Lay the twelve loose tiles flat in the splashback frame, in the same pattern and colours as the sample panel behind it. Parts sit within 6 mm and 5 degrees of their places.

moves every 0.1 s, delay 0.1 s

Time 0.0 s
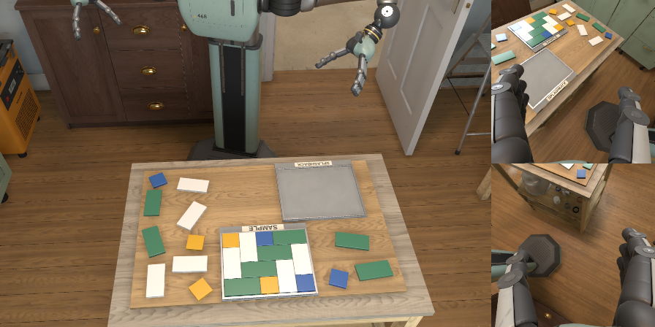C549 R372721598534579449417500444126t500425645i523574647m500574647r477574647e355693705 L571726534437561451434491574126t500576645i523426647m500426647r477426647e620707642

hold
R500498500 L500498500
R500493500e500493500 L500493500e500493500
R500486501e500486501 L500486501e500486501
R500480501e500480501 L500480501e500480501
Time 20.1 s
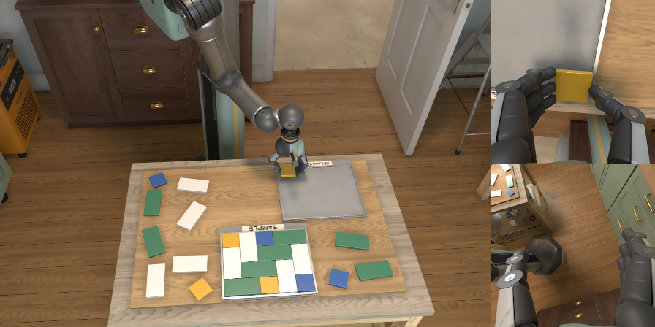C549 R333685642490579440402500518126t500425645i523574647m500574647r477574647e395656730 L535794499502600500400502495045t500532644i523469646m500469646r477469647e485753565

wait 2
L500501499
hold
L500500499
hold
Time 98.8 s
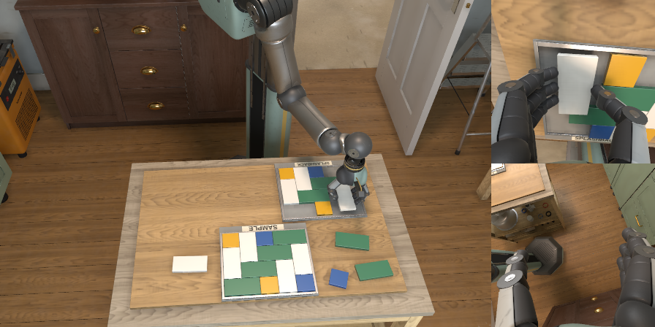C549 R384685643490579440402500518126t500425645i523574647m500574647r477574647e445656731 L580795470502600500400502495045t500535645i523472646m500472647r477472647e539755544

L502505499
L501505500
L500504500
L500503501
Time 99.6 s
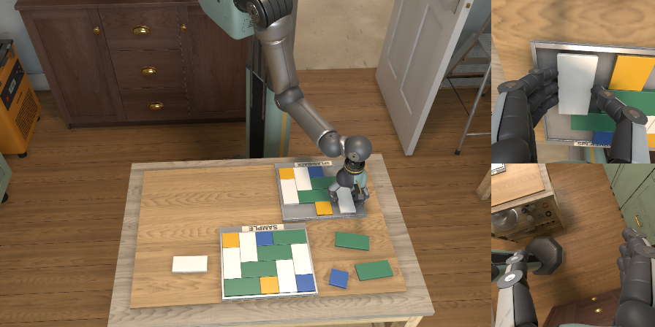C549 R384685643490579440402500518126t500425645i523574647m500574647r477574647e445656731 L580798470502600500400502497045t500535645i523471646m500472647r477472647e537755544

Lt500497500i500501500m500502500r500502500
Lt500501500i500499500m500499500r500499500
hold
Lt500501500i500499500m500499500r500499500
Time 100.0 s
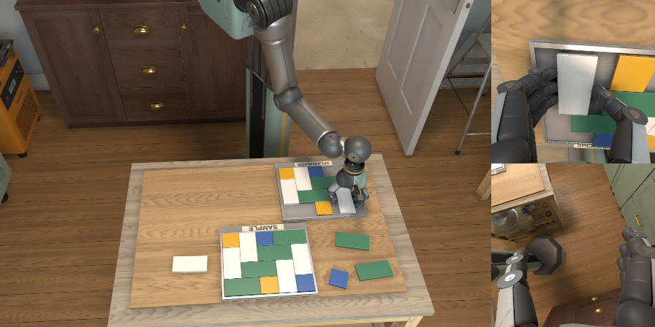C549 R384685643490579440402500518126t500425645i523574647m500574647r477574647e445656731 L580799470502600500400502497047t500536645i523470647m500471647r477471647e536755544

Lt500501500r500499500
Lt500504500i500497500m500497500r500497500
Lt500506500i500494500m500493500r500494500
Lt500507500r500494500
Lt500506500
L501500500500500501500t500505500
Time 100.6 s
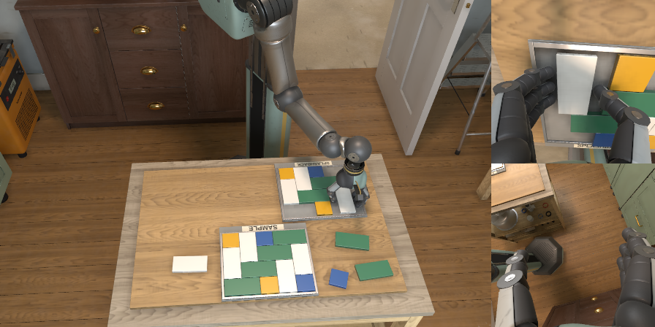C549 R384685643490579440402500518126t500425645i523574647m500574647r477574647e445656731 L580799470502600500400502497056t500539645i523465647m500465647r477466647e536755544

L502498500500500507500
L502495499499500512500t500501500
L500496499499500512500t500499500
L498497499500500508500t500497500
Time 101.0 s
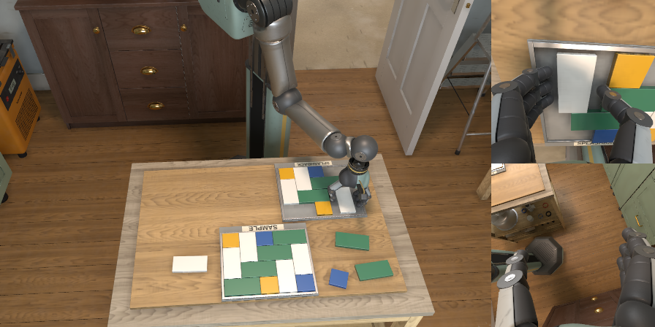C549 R383685643490579440402500518126t500425645i523574647m500574647r477574647e445656731 L580798470492600500400492497062t500543645i523464647m500463647r477464647e535755539

L494498500500500504500t500496500
L491499500t500496500
L487500500
L486500499i500501500
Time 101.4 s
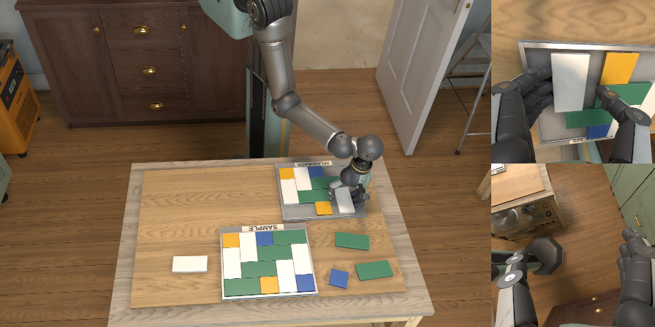C549 R384685643490579440402500518126t500425645i523574647m500574647r477574647e445656731 L578797470485599500401485497059t500540645i523463647m500463647r477464647e533755537

L489500499m500501500
L493500499
hold
L499500500
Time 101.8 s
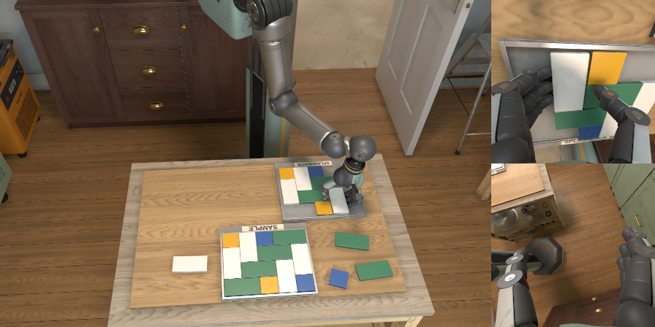C549 R383685643490579440402500518126t500425645i523574647m500574647r477574647e445656731 L573797470485599500401485497058t500539645i523463647m500463647r477464647e532756539

Li500502500
hold
Lm500501499
L501498500500500498500
L501495500500500495500i500501499m500500499r500499499
L500489499499501493500m500499500r500499500
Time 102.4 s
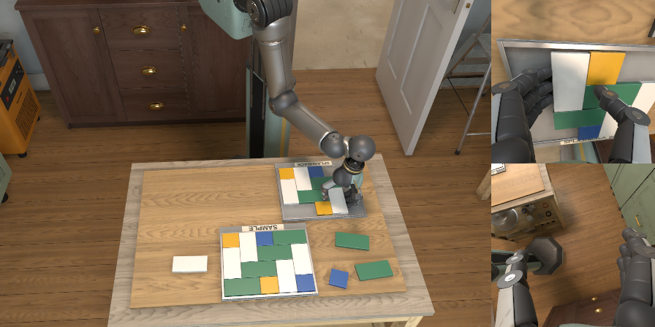C549 R384685643490579440402500518126t500425645i523574647m500574647r477574647e445656731 L573797470486599500401486497057t500539645i523463647m500464646r477464647e532756539

L499483495496504491500i500499500
L498480485492512487500
L496482474488522484500
L494488462487531483500i500499500
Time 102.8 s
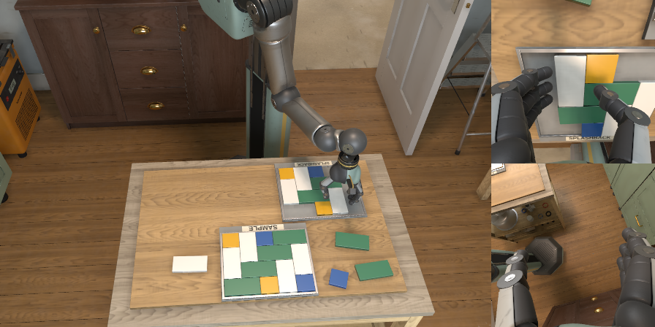C549 R384685643490579440402500518126t500425645i523574647m500574647r477574647e445656731 L573791466501600493400501506058t500539645i523463646m500463646r477462647e534756544

L493493453489537482500
L494498449493540484500
L495500447496542485500
L495500447500541487500
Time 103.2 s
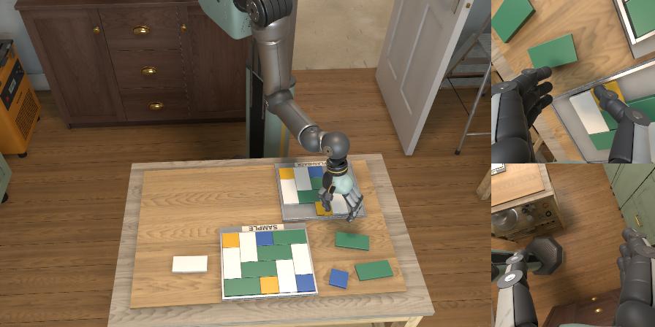C549 R383685643490579440402501518126t500425645i523574647m500574647r477574647e445656731 L570787447516595473421529553058t500539645i523463646m500463646r477462647e527757540

L495501448503540488500
L496504448507540490500
L496507449510539493500
L496509453515536498500
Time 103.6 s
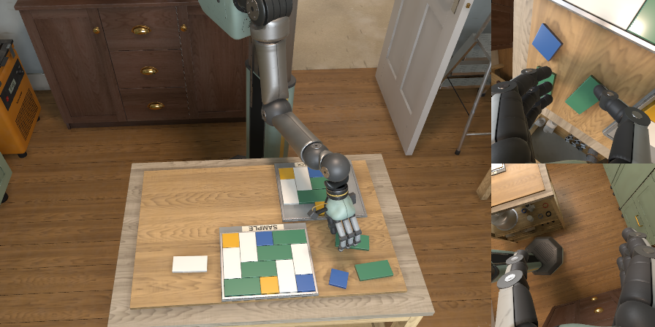C549 R383685643490579440402501518126t500425645i523574647m500574647r477574647e445656731 L567788424514593467473536589058t500539645i523462646m500463646r477462647e526754523

L497511460519531501500
L499512469519524503500
L499512477516518504500
L499509487510511504500
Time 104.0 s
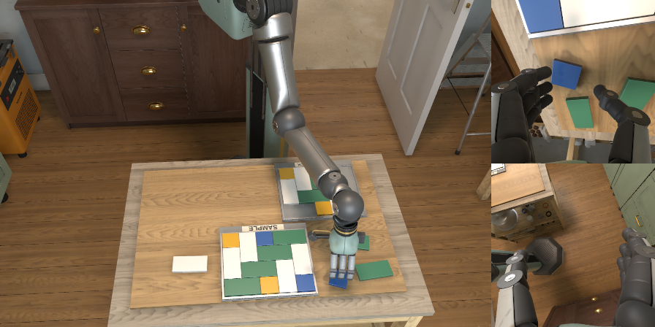C549 R383685642490579440402501518126t500425645i523574647m500574647r477574647e445656731 L565793406503599489519511598058t500539645i523462646m500463646r477462647e534741497

L500505495505505502500
L500503500
hold
hold
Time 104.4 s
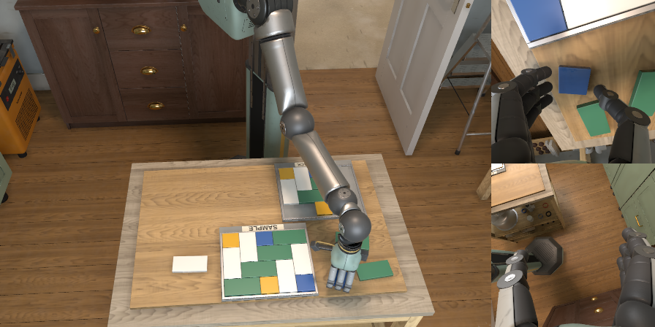C549 R384685642490579440402500518126t500425645i523574647m500574647r477574647e445656731 L565796402500600499529501596058t500539645i523462646m500463646r477462647e537733488

hold
hold
hold
L500499501
L500498502
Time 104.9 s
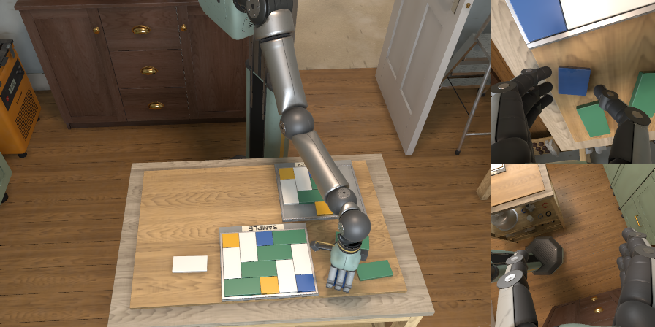C549 R384685642490579440402500518126t500425645i523574647m500574647r477574647e445656731 L565796402500600498529502596058t500539645i523462646m500463646r477462647e537733488

hold
L500499501
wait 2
L501506500
L501513500500501500500
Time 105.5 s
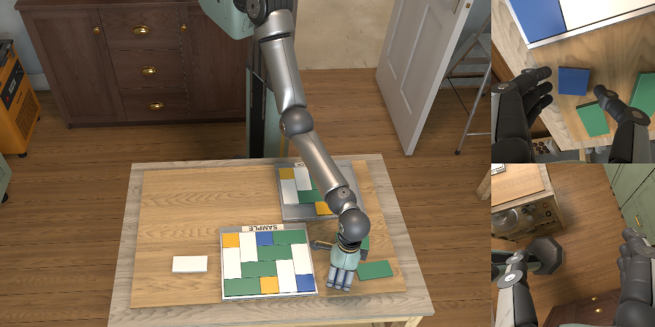C549 R384685642490579440402500518126t500425645i523574647m500574647r477574647e445656731 L564796402500600498529502596058t500539645i523462646m500463646r477462647e537733489

L501513501
L501509501t500498500i500502500m500502500r500502500
L501505501i500501500m500501500r500501500
Lt500494500i500503500m500503500r500503500
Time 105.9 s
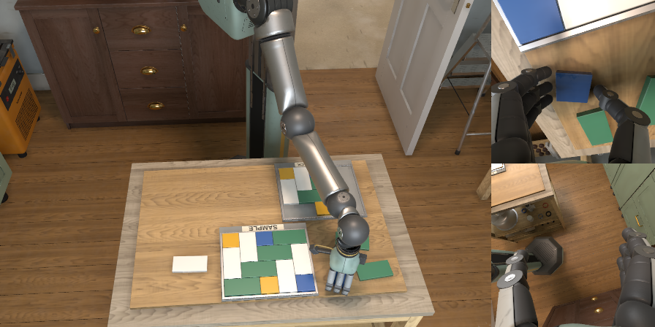C549 R384685642490579440402500518126t500425645i523574647m500574647r477574647e445656731 L565801402500600499530501595058t500539645i523463646m500463646r477463647e537732488

L500502501t500489499i500505500m500505500r500505500
Lt500487498i500507499m500506499r500507499
L500503500t500487498i500507499m500507499r500507499
Lt500489498i500507499m500507499r500508499
